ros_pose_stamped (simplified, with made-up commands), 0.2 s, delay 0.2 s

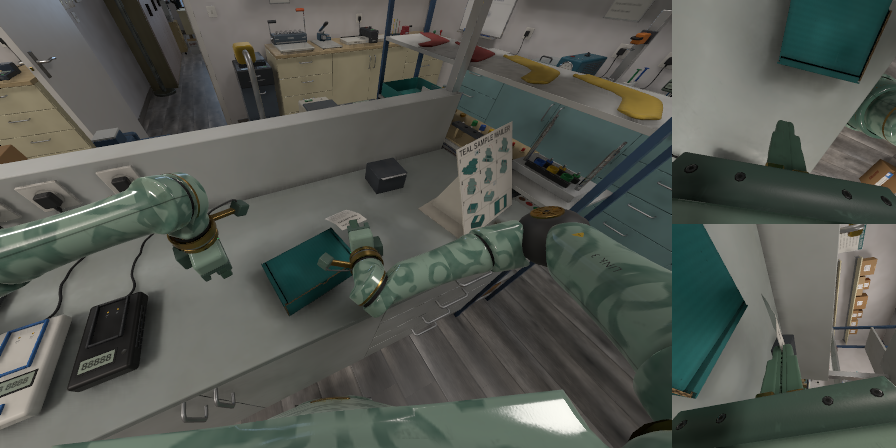R 497 -84 138, 97 3 -25, 24 13 96, 0. L 382 209 149, 4 1 -100, -86 -50 -4, 0. Base. Head -5 49. Camera 124 -7 574, 66 -5 -75, -8 -100 0
right_pose: {position: {x: 0.4970, y: -0.0838, z: 0.1383}, orientation: {x: 0.515, y: 0.599, z: 0.415, w: 0.451}}
right_gripper: {position: 0.0001}
left_pose: {position: {x: 0.3821, y: 0.2087, z: 0.1488}, orientation: {x: -0.867, y: 0.498, z: -0.014, w: 0.013}}
left_gripper: {position: 0.0000}
base: {forward: 0.0000, left: 0.0000, turn_left: 0.000}
head: {pan: -0.083, tilt: 0.849}

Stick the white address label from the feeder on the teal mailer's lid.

right_pose: {position: {x: 0.4271, y: -0.0229, z: 0.1328}, orientation: {x: 0.495, y: 0.615, z: 0.429, w: 0.439}}
right_gripper: {position: 0.0000}
left_pose: {position: {x: 0.3824, y: 0.2088, z: 0.1488}, orientation: {x: -0.867, y: 0.498, z: -0.015, w: 0.013}}
left_gripper: {position: 0.0004}
head: {pan: -0.081, tilt: 0.849}
